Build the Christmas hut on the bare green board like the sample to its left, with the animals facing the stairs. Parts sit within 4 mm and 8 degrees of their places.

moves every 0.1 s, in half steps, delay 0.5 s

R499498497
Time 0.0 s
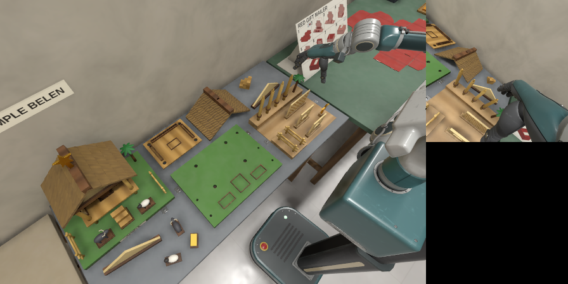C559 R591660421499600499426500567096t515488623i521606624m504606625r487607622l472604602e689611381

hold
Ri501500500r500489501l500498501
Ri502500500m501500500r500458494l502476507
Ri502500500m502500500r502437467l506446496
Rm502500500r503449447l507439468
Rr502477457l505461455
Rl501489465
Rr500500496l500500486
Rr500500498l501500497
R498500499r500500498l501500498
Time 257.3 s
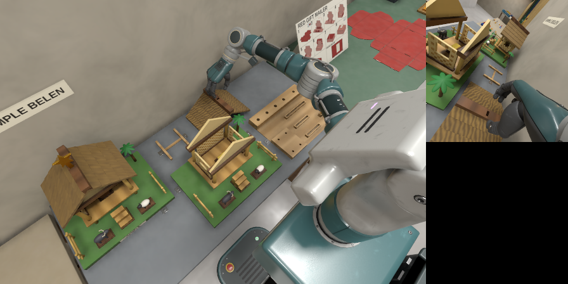C559 R503685423499600500421499438048t514515624i524578626m506578625r490540566l478539560e579633384

hold
hold
R500498496
hold
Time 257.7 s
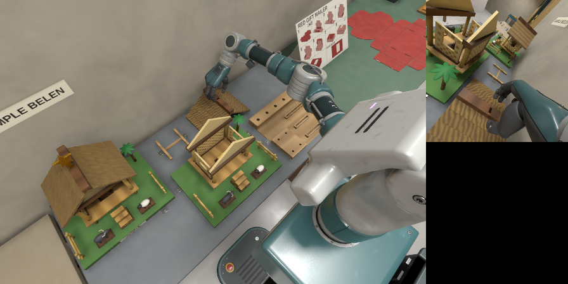C559 R503692424500600500425500433048t514515624i524578626m506578625r490540566l478539560e573635383

R501498494
R501498491
hold
R500498496
hold
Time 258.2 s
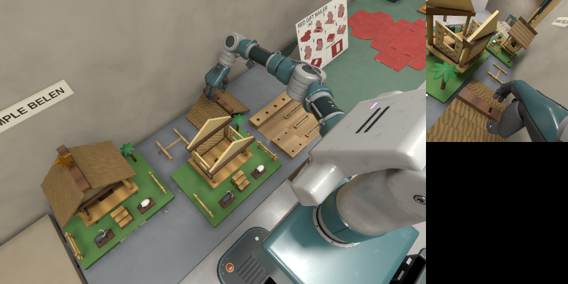C559 R502692424500600500426500433048t514515624i524578626m506578625r490540566l478539560e572635383

hold
R500506496t501505500i499494500m500495500
R500514496
R500522496t500505500i500494500m500495500
R499524497t500504500i500494500m500495500
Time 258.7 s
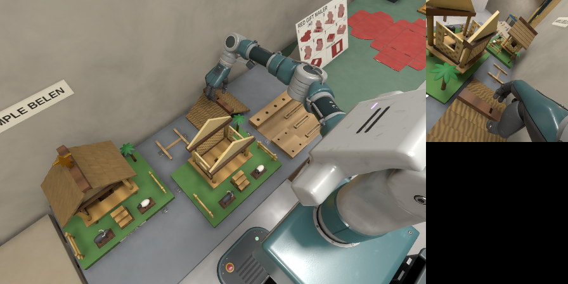C559 R503692424500600500425500433048t514515624i524578626m506578625r490540566l478539560e573635383

R501520498t500504500i500494500m500495500
R502512497t500504500i500494500m500495500
R500504496t500504500i500494500m500495500
Rt500504500i500494500m500495500
R500498496t500505500i500499500m500495500
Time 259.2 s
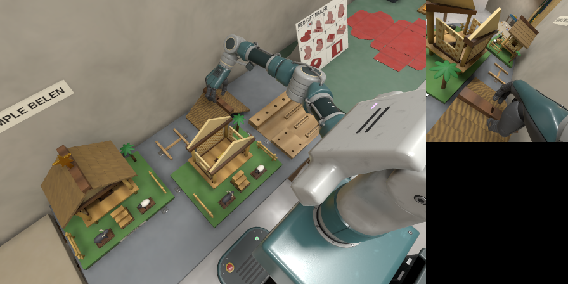C559 R503694424500600500425500433038t515520624i523572626m506573625r490540566l478539560e572636383

Rt500505500m500494500
Rt499500500m500494500
Rt500506498i499494498m500497498
Rt501517495i499489497m499493496r500500497l501500498
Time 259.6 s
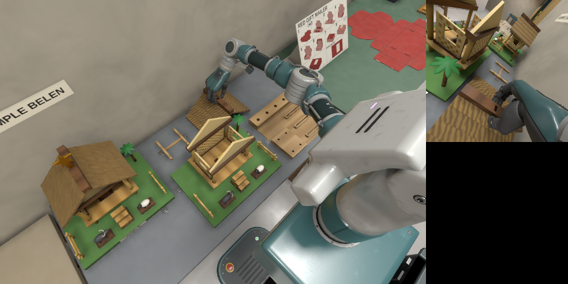C559 R503698424500600500425500433027t515524624i524566626m506567626r490540566l478539560e571637382

Rt503528490i498485495m499489494
Rt503529489i498486495m499487494r500500497l501500497
Ri498486495r500500497
Rt503528490l501499497
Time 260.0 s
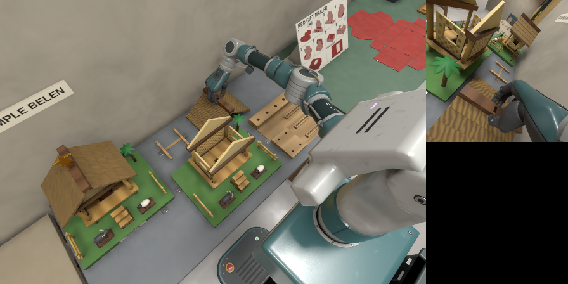C559 R503698424500600500425500433022t515527625i524565626m506563626r490540566l478539560e571637382

Ri498485495
hold
hold
hold
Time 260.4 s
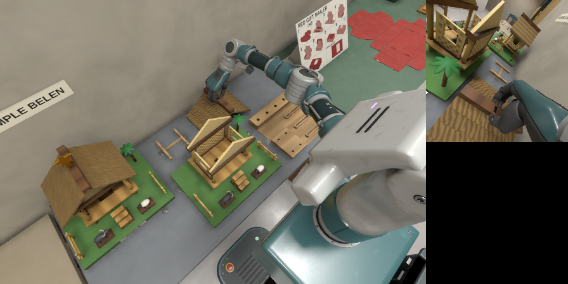C559 R503698424500600500425500433018t515529624i524562625m506562625r490540563l479539557e571638382

hold
hold
hold
hold
hold
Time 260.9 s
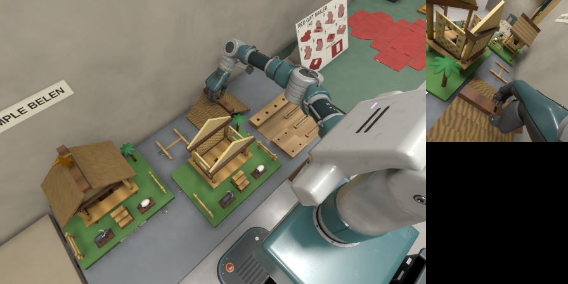C559 R503698424500600500425500433018t515528624i524561625m506562625r491540561l480538555e571638382

R500490496
R500480496
R499458494e503478507
R496436491e509470508
R488412478e519464507
R479398466
R473394457
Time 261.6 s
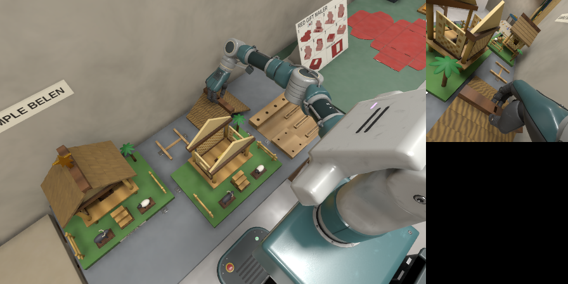C559 R503698424500600500426500433018t515528624i524561625m506562625r491540561l480538555e571637382

R468396452
R468396449
R467396451e491462504
R468398452e483458504
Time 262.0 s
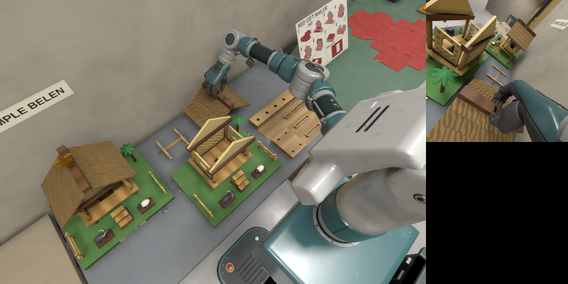C559 R502686422500600500426500433018t515528624i524561625m506562625r491540561l480538555e575632384

R468404449e486462500
R471422444e487468502
R475444435
R483464414
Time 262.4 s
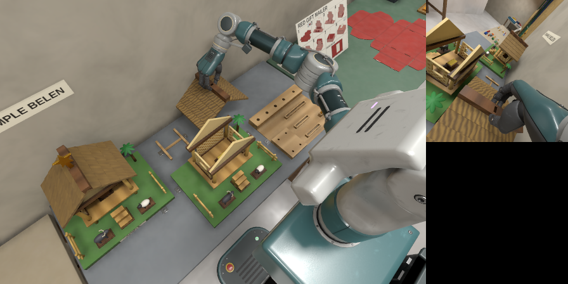C559 R496664414500600500426500433018t515528624i524561625m506562625r491540561l480538555e577625385

R490480395
R507492387500502500500
R523496387
R543498393e559504496
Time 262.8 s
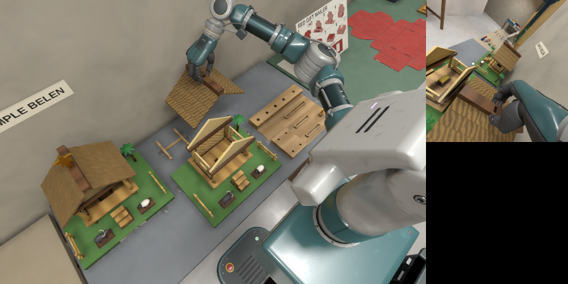C559 R489645403500600500426500433018t515528624i524561625m506562625r491540561l480538555e575617385

R556498398e563500494
R559502409e566500492
R553508422
R539524444
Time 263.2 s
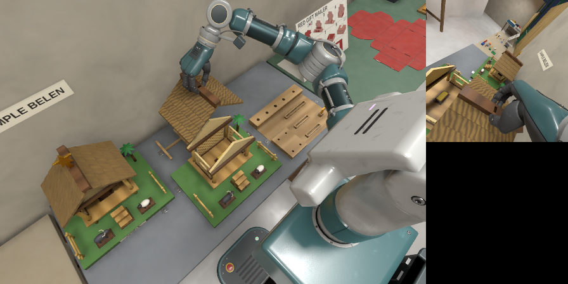C559 R488640384500600501425500433018t515528624i524561625m506562625r491540561l480538555e579617386

R524540465
R511542483
R503532492
R500516496
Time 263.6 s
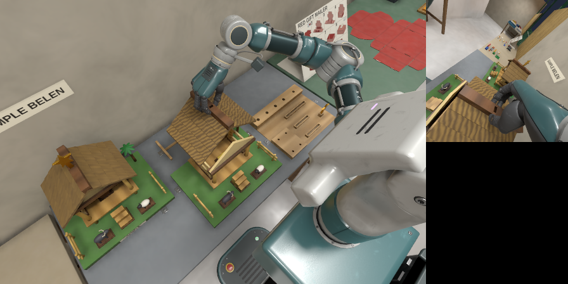C559 R499640363500600501425500434018t515528624i524561625m506562625r491540561l480538555e592617385

hold
hold
hold
hold
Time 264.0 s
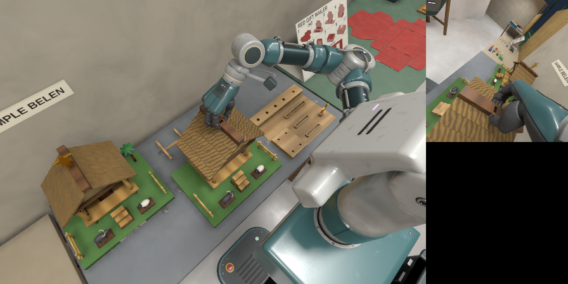C559 R505647355500600500425500434018t515528624i524561625m506562625r491540561l480538555e599620383

hold
R498498499
hold
hold
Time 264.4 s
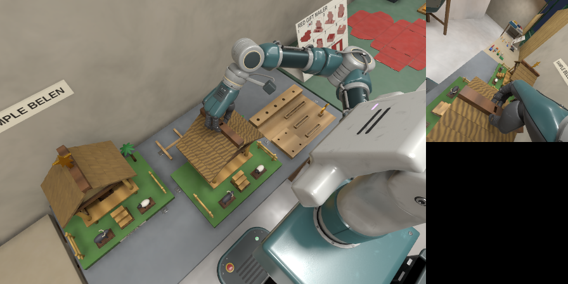C559 R505650355500600500425500434018t515528624i524561625m506562625r491540561l480538555e599621383

hold
R499502497
R498506499497502498500
R498508499
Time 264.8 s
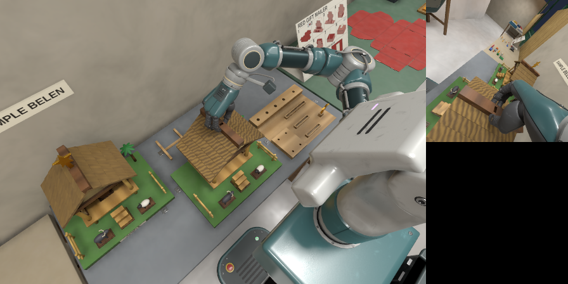C559 R505650355500600500425500434018t515528624i524561625m506562625r491540561l480538555e599621383

hold
R500502496
R500504496
R499508497
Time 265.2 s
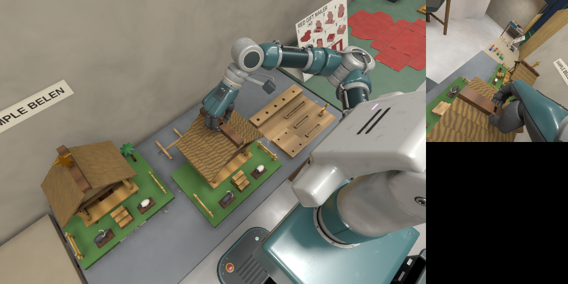C559 R505650356500600500425500434018t515528624i524561625m506562625r491540561l480538555e599621383

R499508497
R499508497
R499508497
hold
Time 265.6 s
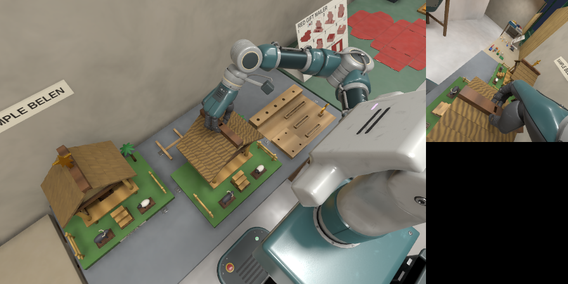C559 R504651356501600498425500434018t515528624i524561625m506562625r491540561l480538555e599621383

R500500496
R500500496
hold
hold
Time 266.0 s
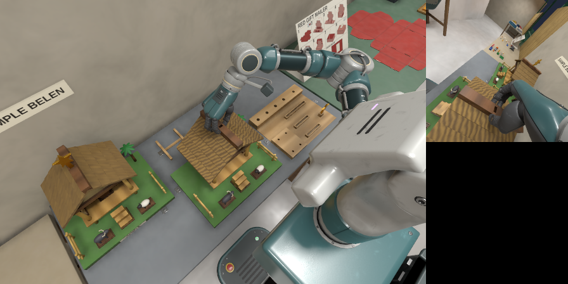C559 R504653356501600498424500434018t515528624i524561625m506562625r491540561l480538555e599622383

Rt501515496i499493498m500493497
Rt499500500i500499500m500499500
Rt500499500i500501500m500501500
Rt500499500i500502500m500502500
Rt500499500i500502500m500503500
R499496497t500498500i500503500m500503500
R499484497t501493500i500509500m500508500r500500502l500500501
R499472497t501495500i499508500l500500502
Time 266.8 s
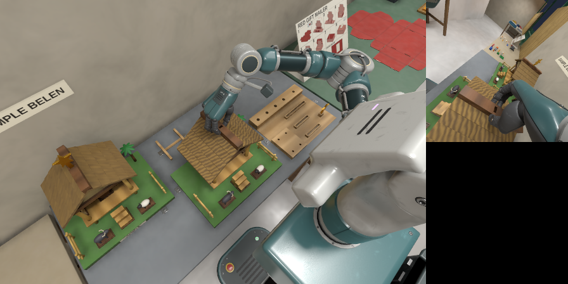C559 R504654356501600498424499434020t515527624i525562626m506562625r491540561l480538555e600623383

R500470496t500498500r499501503
R499474494r500500502l500500502
R499484497r500500502
R499492497r500500502l500500502
hold
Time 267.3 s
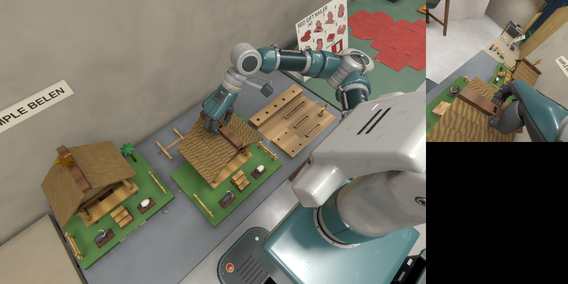C559 R504653356501600498425500434029t515523625i525567626m506567625r491540561l480538555e599622383

hold
Rl500501501e503492499
Re510480499
Re510464499
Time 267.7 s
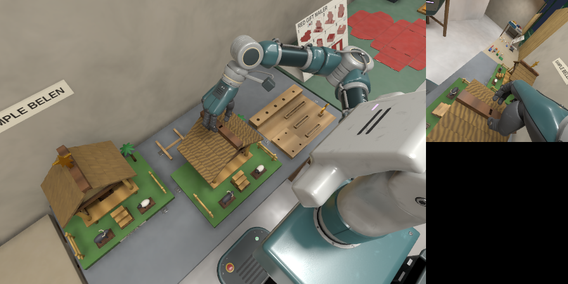C559 R504648356501600498425500434036t515521625i524572626m506572625r490540564l479538557e598621383

hold
hold
hold
hold
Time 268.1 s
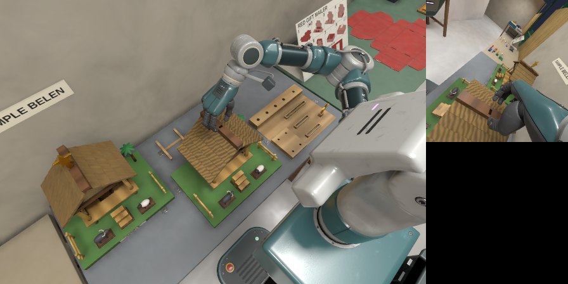C559 R504648356501600498425500434036t515521625i524572626m506572625r490541566l479538559e598620383

hold
hold
hold
hold
R516500505500506500500t500501500i500499500
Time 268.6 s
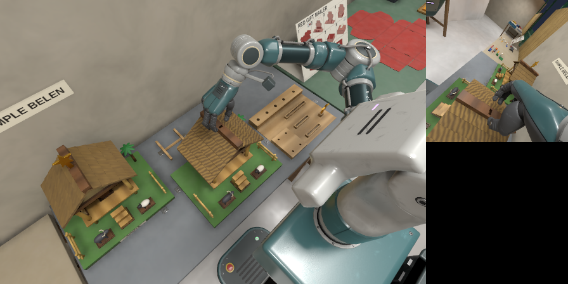C559 R504648356501600498425500434036t515521625i524572626m506572625r490541566l479539559e600615383

R537502516500514500500t501507499i500496499m500497499
R568506531500524500500t500503500i500497500m500498500
R590510542502532501500t500507499i500496499m500497499
R601516549502536501500t501513497i499493499m500493499r500500497l500500498
R601522549500538500500t500498500i500501500m500499500r500500501l501500500
R599530550500538500500i500503501l500500501
R595536547501536498500r500500502
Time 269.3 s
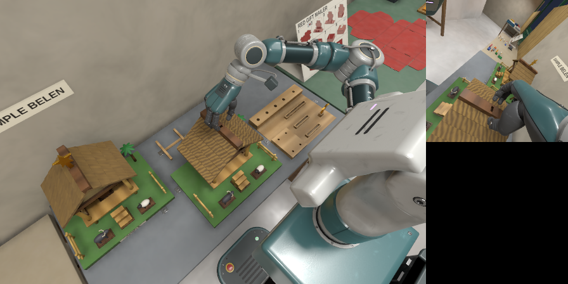C559 R508648358501600498422500438033t515523624i524571625m506572625r490541566l479539559e604616382

R596540546501534498500
R598540547501534498500
R598540547500536500500e561488420
R597540549500536500500
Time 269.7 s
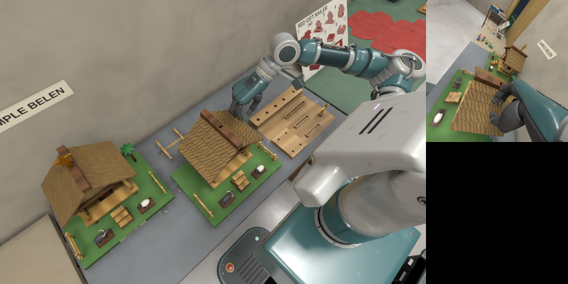C559 R528651368500600498409499459018t516533623i523565625m506566624r490541564l479539558e628616370

R595540547503536499500
R596540546501536498500
R596540546501536498500
R597540549501536498500
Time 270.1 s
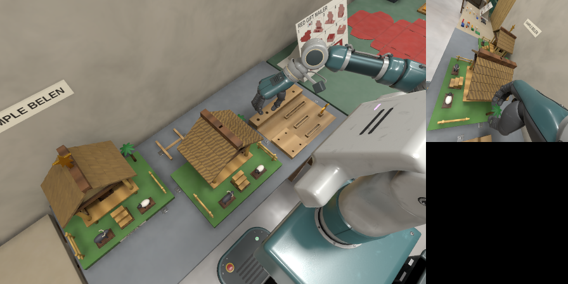C559 R548660379500600499401499484030t515524624i523569626m506569625r490541566l478539560e646613354

R597542549501536498500e518502459
R595542547501534498500e513502468
R595540547502534501500e508504479
R595540547501536498500
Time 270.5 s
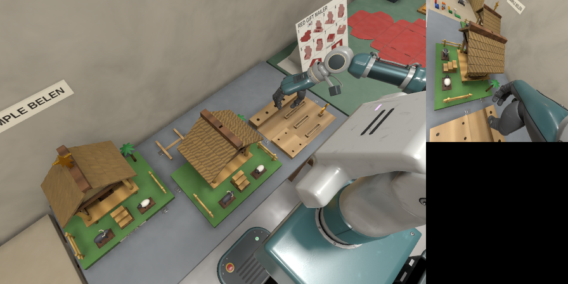C559 R568668390499600499401499510030t515524624i523569626m506569625r490541566l478539560e655610339

R594538549501536498500
R594542546501536498500
R593538548503534499500
R587538545501532498500
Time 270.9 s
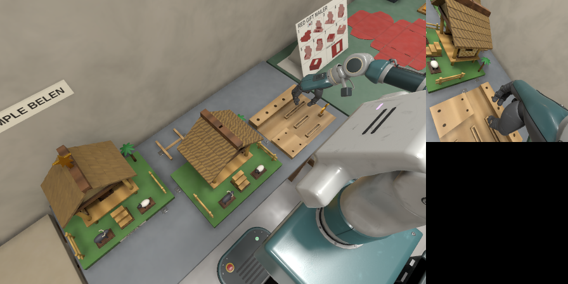C559 R588677401499600499406500535030t515524624i523569626m506569625r490541566l478539560e659609331

R572542535501528498500
R551544524501520498500
R525538513501510498500
R507530504
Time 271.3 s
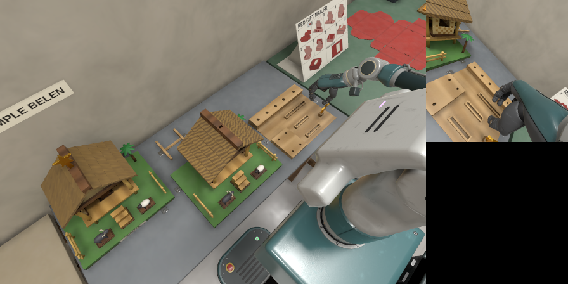C559 R608686412499600499419500558030t515524624i523569626m506569625r490541566l478539560e660609329

R498516499
R497504498
hold
hold
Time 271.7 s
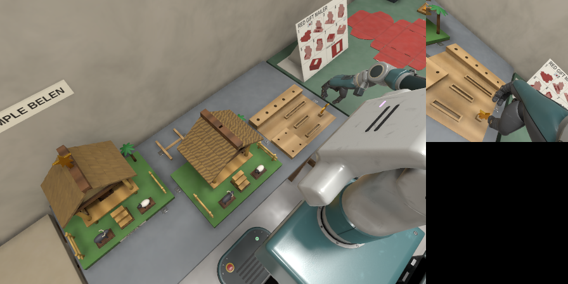C559 R624695420500600500432500573030t515524624i523569626m506569625r490541566l478539560e659612331

hold
hold
R496498500
hold
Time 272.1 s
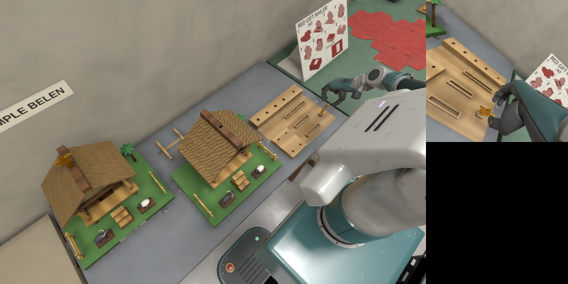C559 R625699421500600500433500574030t515524624i523569626m506569625r490541566l478539560e658613333

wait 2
R497510498t500503500i500496499m500498500e499520502
R497526498t500505500i500494499m500496500e500522507
R498536499i500495500
R500538500t500504500i500497500m500496500
R498532499t500503500i500497500m500496500
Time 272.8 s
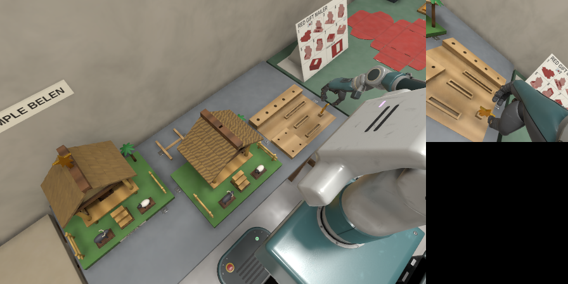C559 R625699421500600500433500574030t515524624i523569626m506569625r490541566l478539560e658613333

R497520498t500503500i500496500m500496500
R497508498t500503500i500496500m500496500
R499502497t500504500i500496500m500496500
Rt500504500i500496500m500496500
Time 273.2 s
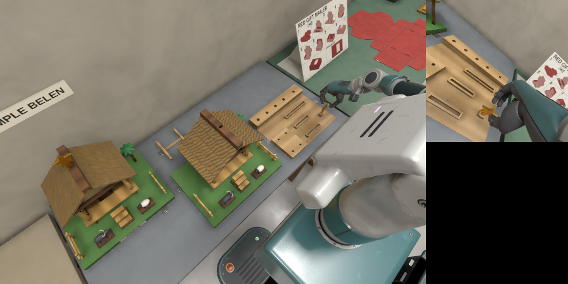C559 R625704421500600500433500574022t515528624i523564625m506565625r490541566l478539560e658616334

Rt500504500i500496500m500496500
Rt500504500i500496500m500496500
Rt500504500i500495500m500496500
Rt500499500i500495500m500496500
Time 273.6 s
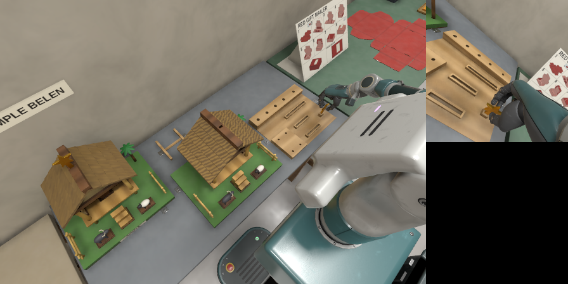C559 R625709421500600500433500574014t515532624i523560625m506561625r490541566l478539560e657618336

Rt500504499i500499499m500499499r500500499l501500499
Rt501511496i499497498m500497498r500500497l501500498
Rt501518494i498496497m500496497l501500497
Rt501516494i498494497m500494497r500500497
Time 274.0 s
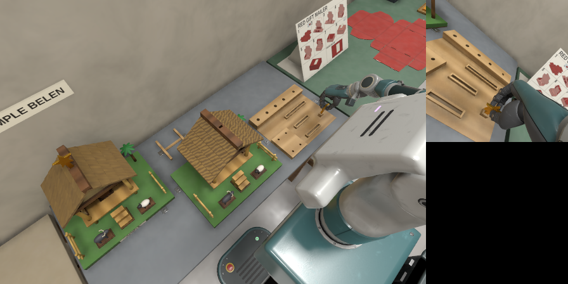C559 R625709421500600500433500574005t515536624i524556625m506556625r490541566l478539560e657618336

Ri498492497m500493497r500500497l501500497
Rr500500497
Rt501513495r500500497l500500498
Rr500500497l500500498
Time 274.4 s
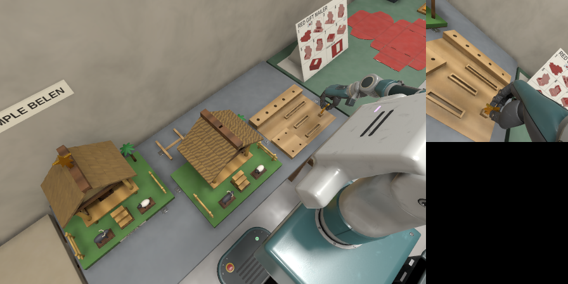C559 R625709421500600500433500574003t515537624i524554625m506555625r490541565l479539559e657618336

hold
Rr500501497l500501498
hold
hold
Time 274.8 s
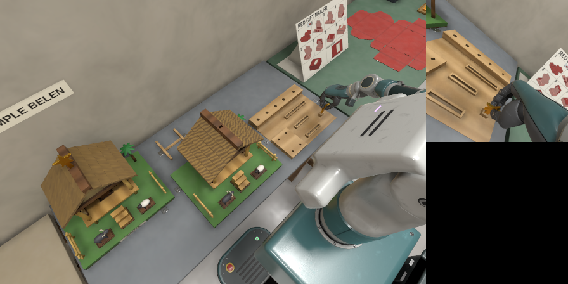C559 R625709421500600500433500574001t515539624i523555625m507555625r490540561l479539555e657618336

Rl501499501
hold
hold
Rl501499501
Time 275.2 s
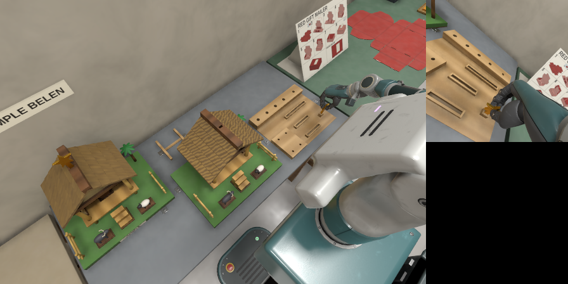C559 R625709421500600500433500574001t515538624i523554625m507554625r491541558l479540553e657618336

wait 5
R499486497
R499474497
R498466496
R495458497
R489448495
R479440489
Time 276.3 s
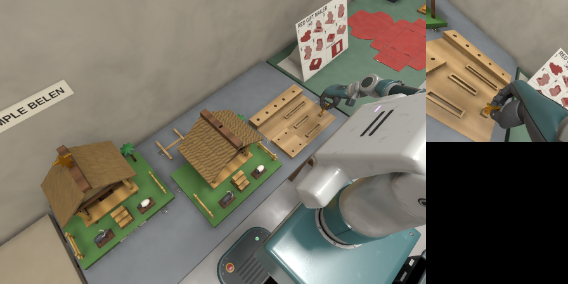C559 R625709421500600500433500574001t515538624i523554625m507554625r491541557l480538554e657618336

R454440479498500499500
R433446468495500497500
R416450462494500494500
R409450457496500495500
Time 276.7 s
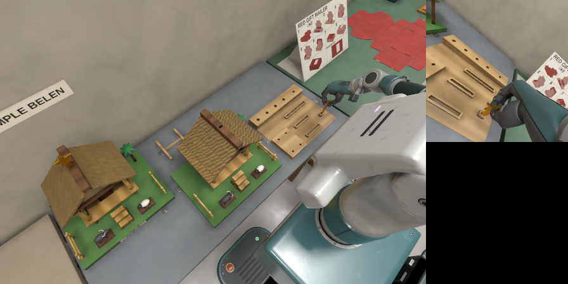C559 R625701421500600500433500574001t515538624i523554625m507554625r491541557l480538554e658615333

R407450456495500497500e494470501
R405450455493502496500e495484508
R405452455493502496500
R404450457495500497500
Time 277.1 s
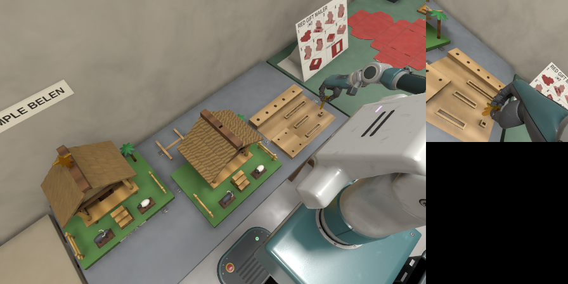C559 R614690416502600498433503574001t515538624i523554625m507554625r491541557l480538554e659608330

R405452455495500497500
R407452456493500496500
R407452456493500496500
R407452456493500496500e479530553
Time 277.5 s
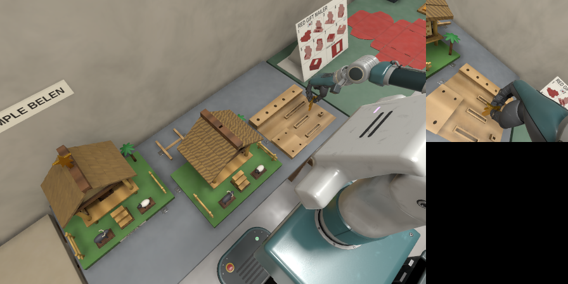C559 R596679406506600494433508574001t515538624i523554625m507554625r491541557l480538554e658601330

R405452455495500497500
R405450455495500497500
R405450455494500494500
R405452455494500494500
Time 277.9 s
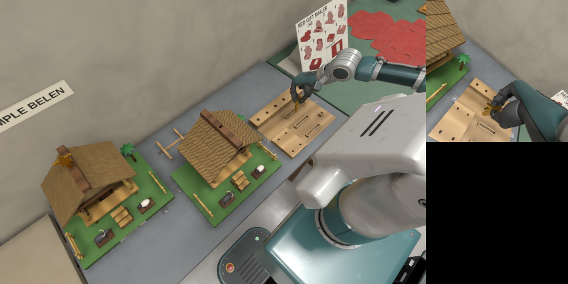C559 R577669397509599491433513573001t515538624i523554625m507554625r491541557l480538554e656601336

R405452455493500496500
R408450455493500496500
R409450453493500496500e389532584
R407452452494500494500
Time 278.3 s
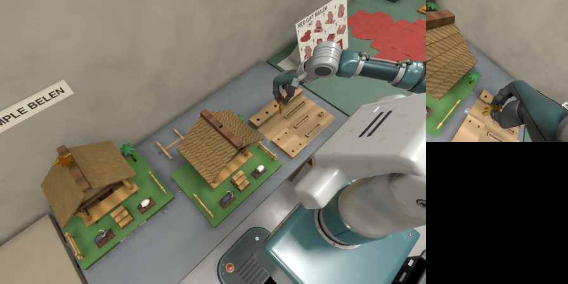C559 R558659388511599487434517573001t515538624i523554625m507554625r491541557l480538554e649608349

R406452454496500495500
R406452454494500494500e371490552
R409450453493500496500e388456536
R411452454495498497500
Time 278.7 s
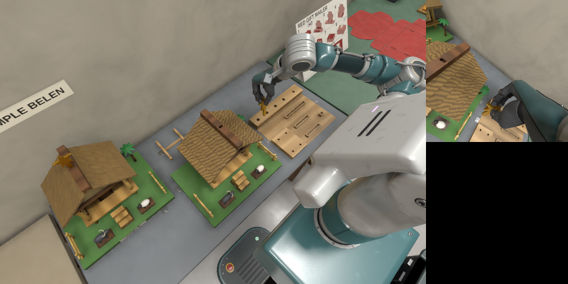C559 R539649378515597483435523572001t515538624i523554625m507554625r491541557l480538554e631619368

R420458458497500498500e423430511
R432468465495500497500e441426501
R454486476e462452497
R470512484498500499500
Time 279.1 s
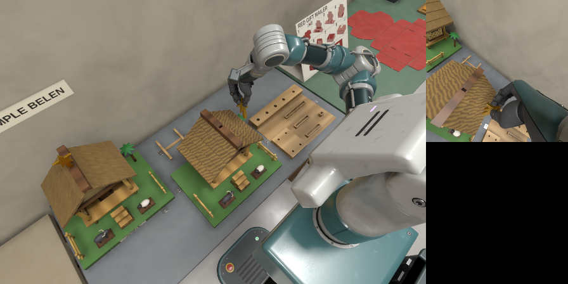C559 R520639369519596479436528571001t515538624i523554625m507554625r491541557l480538554e603620382

R485526491
R493526496
R500514496
R502504497
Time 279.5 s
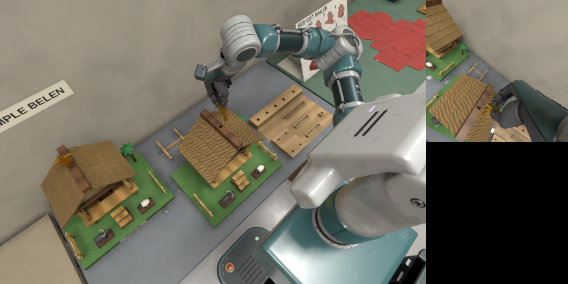C559 R504631361521595476436532570001t515538624i523554625m507554625r491541557l480538554e584606385

hold
hold
hold
hold
